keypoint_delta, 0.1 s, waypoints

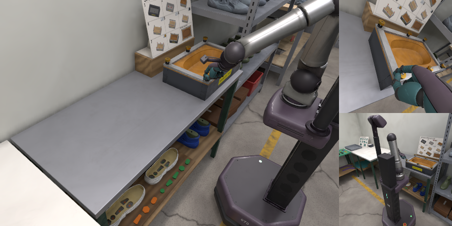R 228 559 888, 0 100 0, -15 0 99, 0, tips 33 78 95, 31 104 124, 5 40 64, -10 38 58, -22 38 54. Base. Camera 1509, 4 64 77, 100 -7 0

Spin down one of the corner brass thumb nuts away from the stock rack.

R501500499499500500499499500t500500500i498505498m500500500r500500501l500500500 B500500500
